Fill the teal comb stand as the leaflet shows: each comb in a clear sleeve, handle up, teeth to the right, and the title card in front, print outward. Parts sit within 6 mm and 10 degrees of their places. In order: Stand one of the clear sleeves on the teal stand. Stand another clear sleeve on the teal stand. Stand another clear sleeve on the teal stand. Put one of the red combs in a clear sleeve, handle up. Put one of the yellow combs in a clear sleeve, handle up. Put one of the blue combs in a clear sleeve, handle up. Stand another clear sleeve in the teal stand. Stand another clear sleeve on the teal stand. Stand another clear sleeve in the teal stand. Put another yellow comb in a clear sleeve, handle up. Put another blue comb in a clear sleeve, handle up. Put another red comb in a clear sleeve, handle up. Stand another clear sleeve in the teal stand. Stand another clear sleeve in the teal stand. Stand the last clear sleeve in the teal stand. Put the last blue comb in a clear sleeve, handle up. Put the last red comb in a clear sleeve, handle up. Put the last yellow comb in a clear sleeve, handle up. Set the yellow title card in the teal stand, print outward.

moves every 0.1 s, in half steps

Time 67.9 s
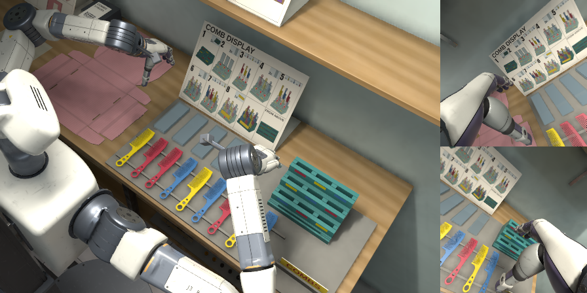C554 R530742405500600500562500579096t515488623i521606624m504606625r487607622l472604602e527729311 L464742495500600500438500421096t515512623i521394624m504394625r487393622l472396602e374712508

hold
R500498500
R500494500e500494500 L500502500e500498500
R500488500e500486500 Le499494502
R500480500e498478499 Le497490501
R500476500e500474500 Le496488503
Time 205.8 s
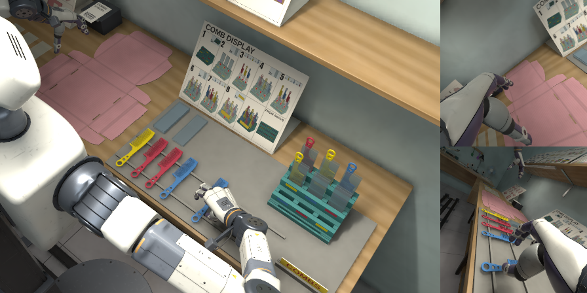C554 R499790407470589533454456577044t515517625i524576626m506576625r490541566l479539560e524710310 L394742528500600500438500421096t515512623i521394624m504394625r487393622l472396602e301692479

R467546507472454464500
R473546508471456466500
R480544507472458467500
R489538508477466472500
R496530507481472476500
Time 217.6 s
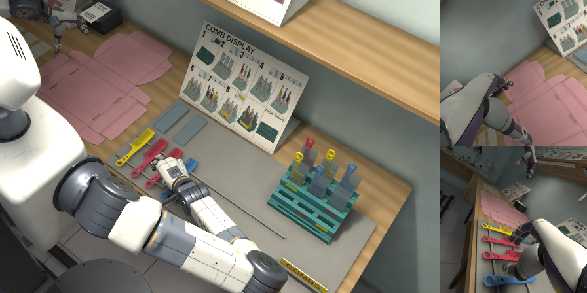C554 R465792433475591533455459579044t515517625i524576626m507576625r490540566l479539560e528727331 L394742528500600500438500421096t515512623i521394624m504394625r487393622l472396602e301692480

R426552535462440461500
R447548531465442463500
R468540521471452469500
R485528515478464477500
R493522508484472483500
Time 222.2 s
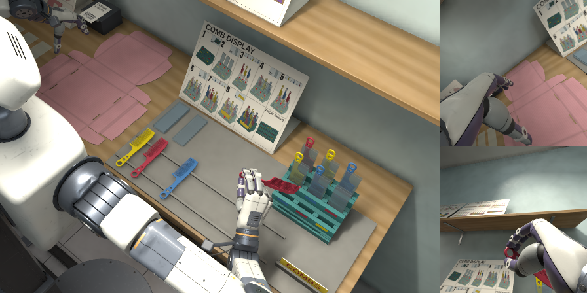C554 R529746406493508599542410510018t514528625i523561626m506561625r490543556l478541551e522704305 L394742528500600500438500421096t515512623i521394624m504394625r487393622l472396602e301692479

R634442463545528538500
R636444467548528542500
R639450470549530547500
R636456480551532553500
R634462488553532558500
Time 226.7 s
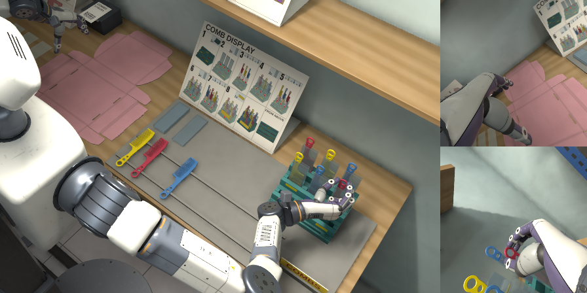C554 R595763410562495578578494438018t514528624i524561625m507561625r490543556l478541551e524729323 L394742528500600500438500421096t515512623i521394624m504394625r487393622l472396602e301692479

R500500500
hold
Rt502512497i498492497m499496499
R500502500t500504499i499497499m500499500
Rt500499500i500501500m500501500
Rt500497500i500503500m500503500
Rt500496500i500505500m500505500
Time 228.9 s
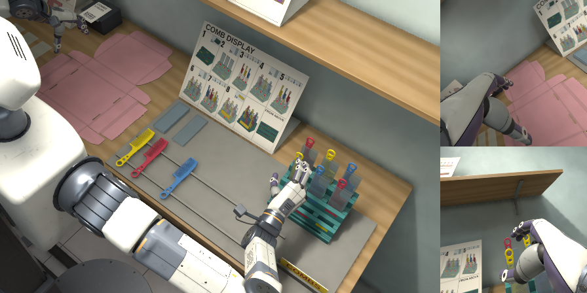C554 R554759421510527596569429513068t515505624i524589625m507588625r490540566l479539559e524713311 L394742528500600500438500421096t515512623i521394624m504394625r487393622l472396602e301692479

R387522587463458468500
R388526589464458469500
R389530592463458471500
R392532594465458472500
R392536594465458472500
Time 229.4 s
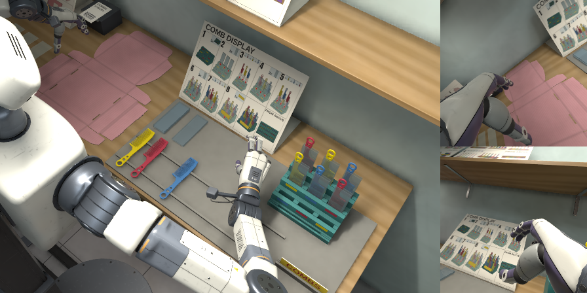C554 R527767442489555583538425555068t515505624i524589625m507588625r490540566l479539559e526719318 L394742528500600500438500421096t515512623i521394624m504394625r487393622l472396602e301692479

R393540597465456472500e514546576
R395542598465454472500
R397546601463452471500
R399552602462450470500e501554624
R407556600461446467500e501536646
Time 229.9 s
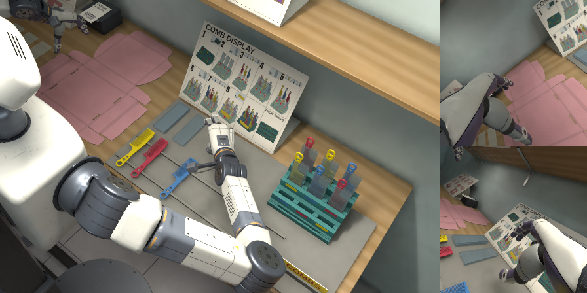C554 R501779464479581555494443582068t515505624i524589625m507588625r490540566l479539559e528732341 L394742528500600500438500421096t515512623i521394624m504394625r487393622l472396602e301692480

R411560597461442467500e495520665
R423566592460440465500e479514673
R436570584460440465500e461510672
R455564567465444468500
R471556550471450470500
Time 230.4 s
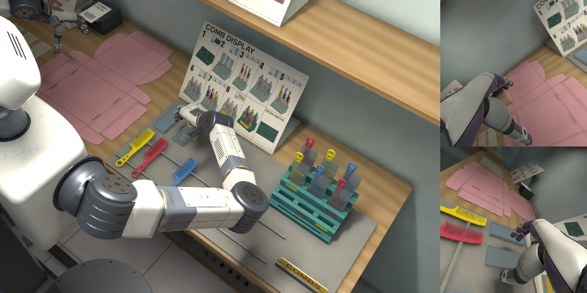C554 R484796484487598516441479578068t515505624i524589625m507588625r490540566l479539559e521736381 L394742528500600500438500421096t515512623i521394624m504394625r487393622l472396602e301692480

R488544530477460476500
R497532519483470482500
R501522510489480487500
R502514505493488492500
R501506503497494496500
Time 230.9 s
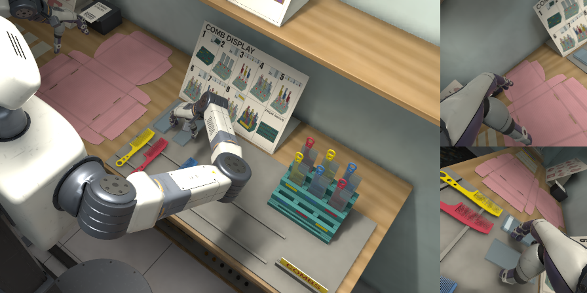C554 R483804488499600500422499563068t515505624i524589625m507588625r490540566l479539559e513734398 L394742528500600500438500421096t515512623i521394624m504394625r487393622l472396602e301692479

hold
hold
hold
R500514500t500506500i500495500m500495500
R500528500
R500534500i500495500m500495500
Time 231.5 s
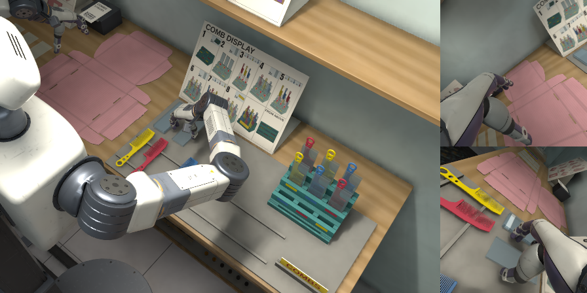C554 R483806489500600500422500562061t515509624i524585625m506585625r490540566l479539559e512735399 L394742528500600500438500421096t515512623i521394624m504394625r487393622l472396602e301692479

R500526500t500505500i500495500m500495500
R500516500i500495500m500495500
Rt500504500i500495500m500495500
Rt500504500i500495500m500495500
R500502500498498499500t500504500i500495500m500495500
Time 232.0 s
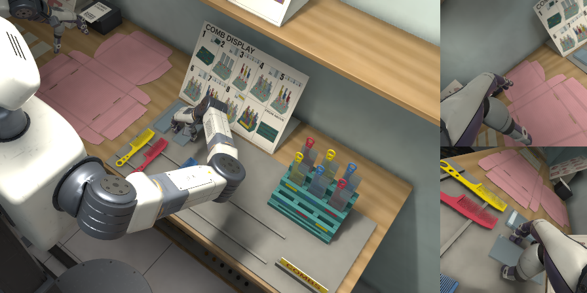C554 R483810489500600500422500562050t515513624i524578625m506578625r490540566l479539559e510737399 L394742527500600500438500421096t515512623i521394624m504394625r487393622l472396602e301692479

Rt501500500i500495500m500495500
R500502500500500500500t500503500i500499500m500499500
Rt500509499i500497499m500498499r500500498l500500499
Rt500515498i499496499m500496499r500500497l501500497
R500492500i499494499
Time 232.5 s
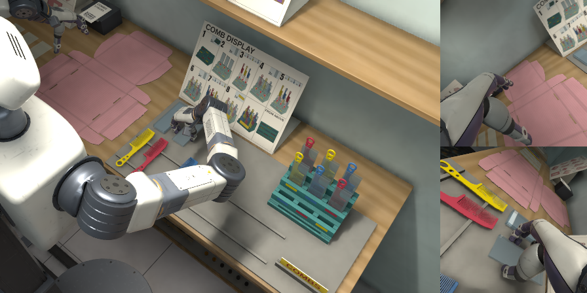C554 R483810489500600500421500562047t515514624i524576625m507577625r490540564l479539558e510737399 L394742528500600500438500421096t515512623i521394624m504394625r487393622l472396602e301692479

R500480500t501514498i499493499m500493498r500500497l501501497
R502470496503510506500i500492499r500500497
R504466488509522514500r500500497l500500498
R510460473514538524500r500500497l500500498e548502419
R517448459521548529500
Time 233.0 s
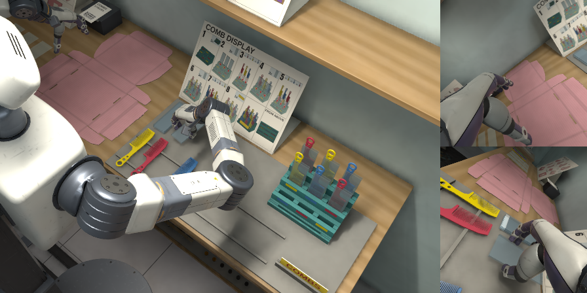C554 R483803487492600506431491571047t515515624i524576625m507576625r490540560l479540554e516736391 L394742528500600500438500421096t515512623i521394624m504394625r487393622l472396602e301692479

R532440440524558536500i499493499m499493499r500501497l500501498
R544436426528564540500
R559434412532568542500
R567438406534566541500r499501499l500501498
R565448413531558535500
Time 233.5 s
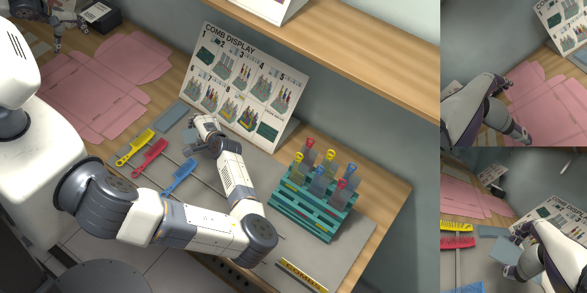C554 R494787470473588539483456588047t515515624i524576625m506576625r490541557l478541552e526736353 L394742528500600500438500421096t515512623i521394624m504394625r487393622l472396602e301692479

R559460425527548530500
R555466432526542528500r500502499e467514389
R567466422529548530500e451520380
R584464404536556535500e448504377
R596464393540560540500e462476393
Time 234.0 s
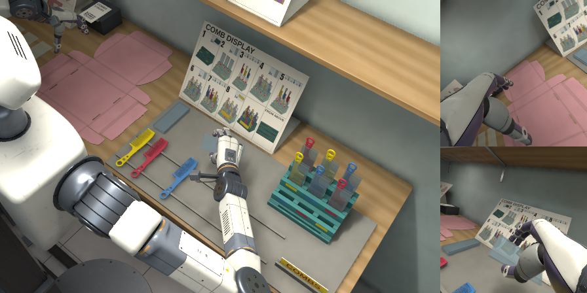C554 R510777452475567570533438571047t515515624i524576625m506576625r490543556l478542550e519736322 L394742528500600500438500421096t515512623i521394624m504394625r487393622l472396602e301692479

R598468394542560543500e474466418
R601474402544560544500
R600480411544560544500
R599488417543560546500
R597492425544558549500
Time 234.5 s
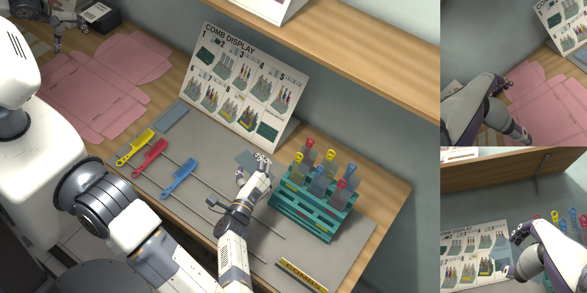C554 R535768429498531595580443520047t515515624i524576625m506576625r490543556l478542550e513731307 L394742528500600500438500421096t515512623i521394624m504394625r487393622l472396602e301692479

R591500438543556551500
R585506448543556551500
R579512463542556552500e466556516
R571516477539556553500e467564528
R559520491536550551500e467568539
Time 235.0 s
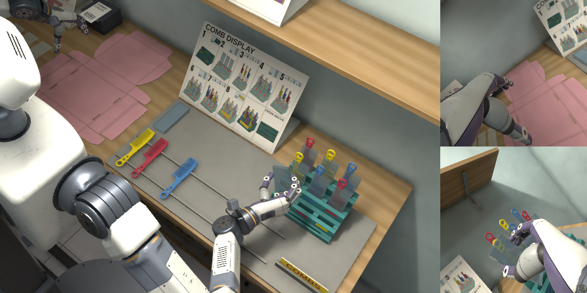C554 R557768418535503593593484465047t515515624i524576625m506576625r490543556l478542550e506741308 L394742528500600500438500421096t515512623i521394624m504394625r487393622l472396602e301692479

R546524502532544547500e469568549
R533522511525536538500
R521518516518528530500
R513514514512518520500
R507510508507512513500
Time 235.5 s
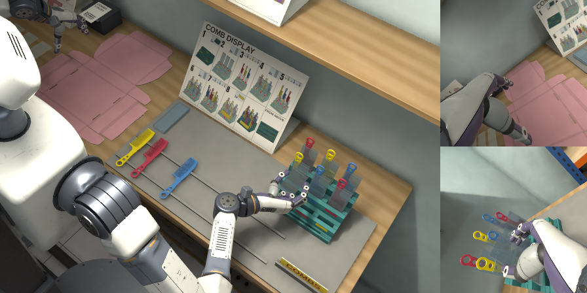C554 R565772419560500580579520442047t515515624i524576625m506576625r490543556l478542550e500754319 L394742528500600500438500421096t515512623i521394624m504394625r487393622l472396602e301692479

R503504504503506506500
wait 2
R500500500
hold
R500502500
R500506500
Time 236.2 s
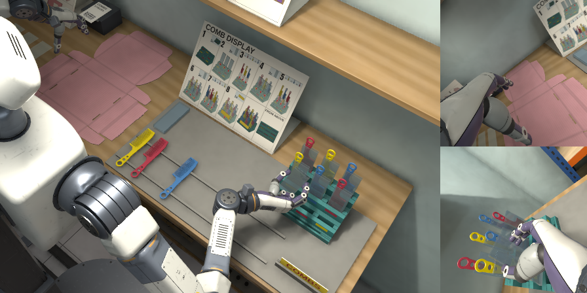C554 R566773420562500579576523440047t515515624i524576625m506576625r490543556l478542550e499755320 L394742528500600500438500421096t515512623i521394624m504394625r487393622l472396602e301692479

R500510500
R501512498497500501500
R501512498
R502514496
R504512497
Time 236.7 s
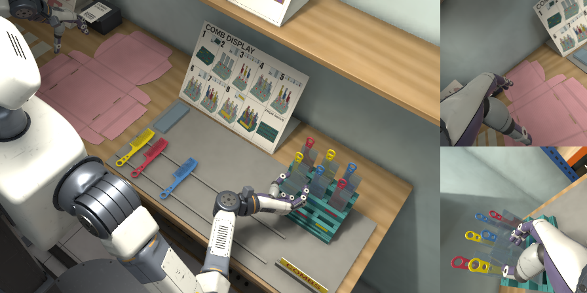C554 R566776419562502579576523439047t515515624i524576625m506576625r490543556l478542550e499756321 L394742528500600500438500421096t515512623i521394624m504394625r487393622l472396602e301692479

R506510497
R507508495
R508508493
R508508493
R504510497499500497500
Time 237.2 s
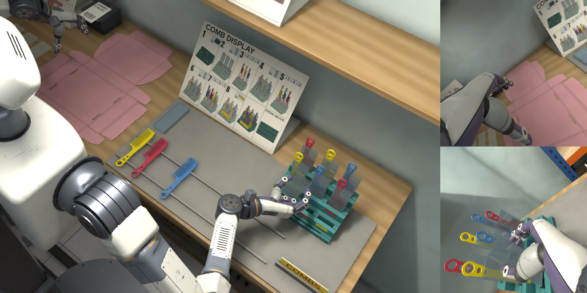C554 R568778418562501579576523440047t516514624i524576625m506576625r490543556l478542550e499756320 L394742528500600500438500421096t515512623i521394624m504394625r487393622l472396602e301692479

R497510501496500495500
R494510503494500494500
R494508506495502493500
R494508506495502493500
R493508505495500493500
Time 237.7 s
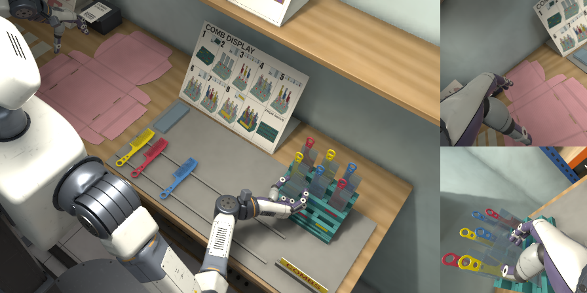C554 R566780419562501578577516438047t516514624i524576625m506576625r490543556l478542550e497757322 L394742528500600500438500421096t515512623i521394624m504394625r487393622l472396602e301692479

R493510505493500492500
R493510505493500492500t498514498
R492508507493500492500
R493508505495500493500
R493510505495500493500
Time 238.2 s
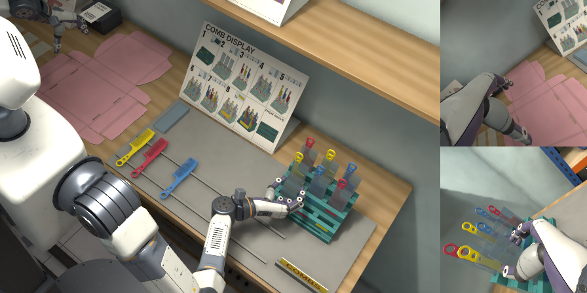C554 R564782420562501578578508438047t515514624i524576625m506576625r490543556l478542550e496759324 L394742528500600500438500421096t515512623i521394624m504394625r487393622l472396602e301692479

R493510505495500493500
R493510505495500493500
R494510506494500494500
R494510506496500495500
R496510503497500496500
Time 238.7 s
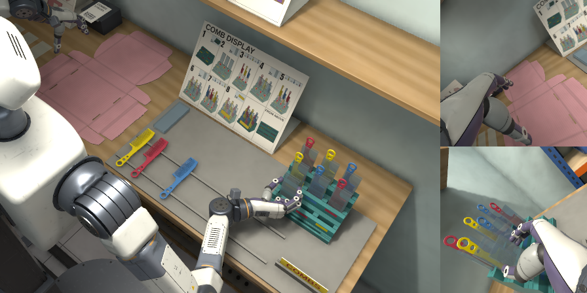C554 R563785422562502578578501438047t514515624i524576625m506576625r490543556l478542550e495761326 L394742528500600500438500421096t515512623i521394624m504394625r487393622l472396602e301692479

R497512501
R500512500
R500512500
hold
R500504500
R500500500
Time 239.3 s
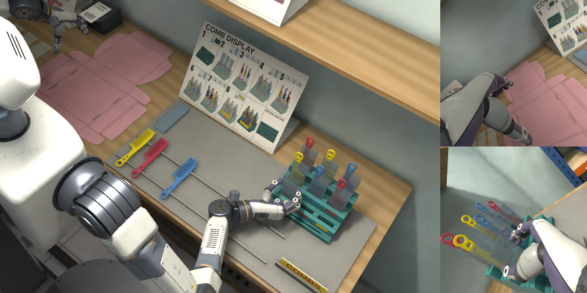C554 R563787422562501578578501438047t514514624i524576625m506576625r490543556l478542550e494761327 L394742528500600500438500421096t515512623i521394624m504394625r487393622l472396602e301692479

hold
hold
Rt501514499m500493498
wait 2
R500502500t501509499i499495500m500495499
Rt500502500i500499500m500499500
R498502499t500498500i500502500m500502500
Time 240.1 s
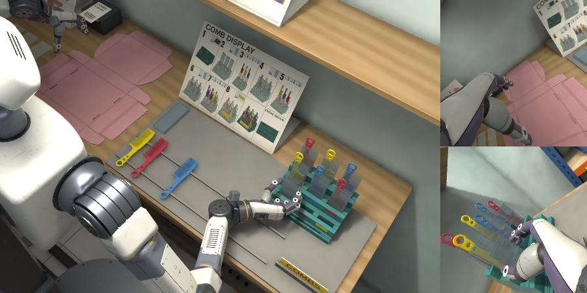C554 R563787422562501578578501438048t515514625i524576626m507576626r490543556l478542550e494761327 L394742528500600500438500421096t515512623i521394624m504394625r487393622l472396602e301692479

R494500494t499496500i500504500m500504500
R486496483t499494500i500507500m500508500r500499501l500500501
R480492473498498499500t500492500i500510500m500511500r500498504l500498504
R477490472495490493500t500495500m500508500l501497504
R476490473488480484500r500499506l500499504
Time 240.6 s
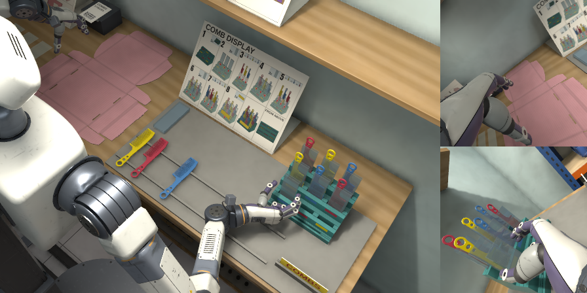C554 R559786418561502579579499439067t514506625i524587626m507588626r490541559l478540554e494759322 L394742528500600500438500421096t515512623i521394624m504394625r487393622l472396602e301692479

R467488477479468475500l500500502
R453486486471456469500t501500500r500500504l500500502
R433486502465448463500
R416484521463442459500r500500502l500500502
R401486544462438457500e545446484
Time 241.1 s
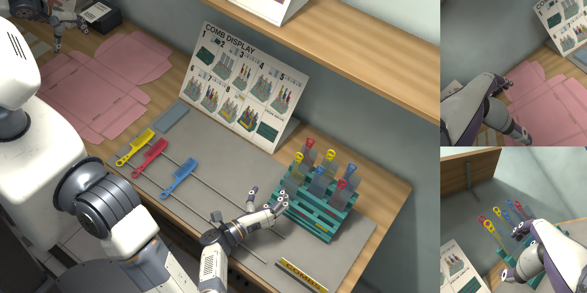C554 R545783417530511595590465476068t515505625i524588625m507589626r490541564l478539557e501746309 L394742528500600500438500421096t515512623i521394624m504394625r487393622l472396602e301692479

R394486566463436455500r500499501l501500502
R392490582464438458500r500499501
R391492593466438459500
R392496599469442461500l500500501
R394498604471444461500
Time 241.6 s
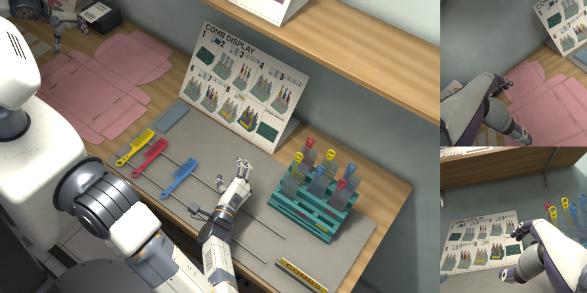C554 R517782436489537592569437534068t515505625i524588625m507589626r490540566l479539559e509741313 L394742528500600500438500421096t515512623i521394624m504394625r487393622l472396602e301692479

R395500609470446463500e526520566
R397500615468446462500
R401504617471446461500
R400508621471444461500
R404512623470442459500
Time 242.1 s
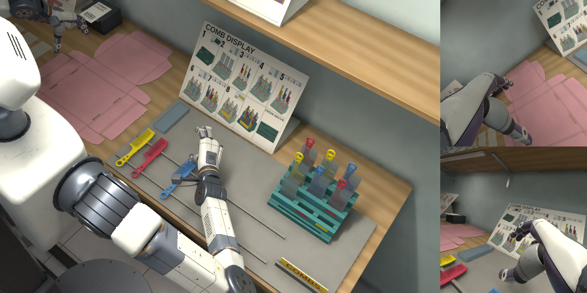C554 R491785462468565569523435572068t515505625i524588625m507589626r490540566l479539560e514748334 L394742528500600500438500421096t515512623i521394624m504394625r487393622l472396602e301692480

R407514625468442458500e542480675
R415520624466440454500e524472688
R416526623467436452500e497470699
R427532610467436452500
R441536596467438452500
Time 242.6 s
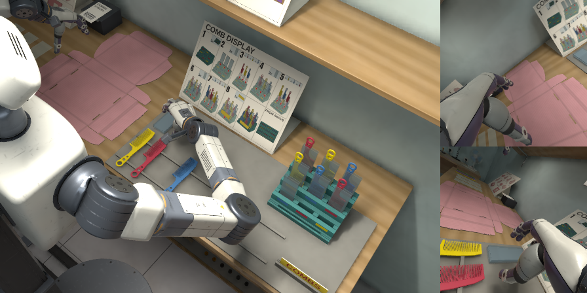C554 R471792490472591530461461583068t515505625i524588625m507589626r490540566l479539560e517742379 L394742528500600500438500421096t515512623i521394624m504394625r487393622l472396602e301692480

R462536575469444456500
R477536556474452461500
R490532535479462468500
R498526521484472475500
R501518510491482484500
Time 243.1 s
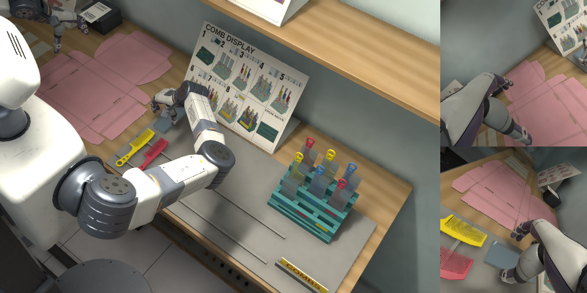C554 R466801501495600503425495566068t515505625i524588625m507589626r490540566l479539560e503735409 L394742528500600500438500421096t515512623i521394624m504394625r487393622l472396602e301692480

R502512505494488490500
hold
hold
hold
R500512500t500504500i500495500m500495500
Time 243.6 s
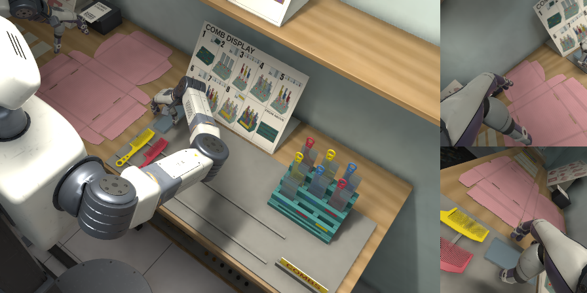C554 R466803502500600500421500562068t515505625i524588625m507589626r490540566l479539560e500734412 L394742528500600500438500421096t515512623i521394624m504394625r487393622l472396602e301692479

R501526498
R501530498t500504500i500495500m500495500
R500524500t500504500i500495500m500495500
R500514500t500504500i500495500m500495500
R500506500501500498500t500504500i500495500m500495500
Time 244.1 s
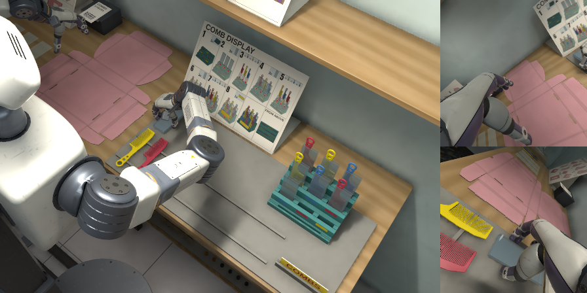C554 R466808502500600500421500562053t515512625i524579625m507580626r490540566l479539560e497736412 L394742528500600500438500421096t515512623i521394624m504394625r487393622l472396602e301692479

Rt500504500i500495500m500494500
Rt500504500i500495500m500494500
Rt500499500i499500500m500498500
Rt500505499i500499499m500499499
Rt500511499i500496500m500497499r500500497l500500498
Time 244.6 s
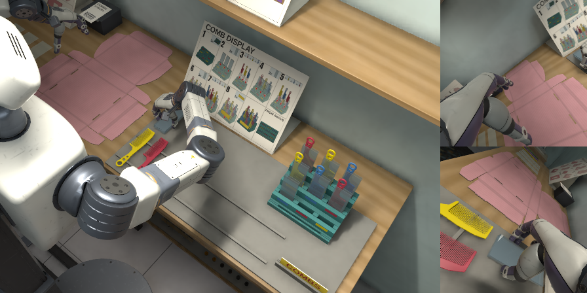C554 R466808502500600500421500562049t515513624i524577625m507577625r490540566l479539559e497736412 L394742528500600500438500421096t515512623i521394624m504394625r487393622l472396602e301692479

R500498500t501515498i500494499m499495498l501500497
R500490500t501513498i499493499m499494498r500500497
R500482500499502502500t501514498i499491498m500492498r500500497l501501498
R500476496503510506500i499492499r500500497l500500498
R500474487509522516500r500500497l500500498
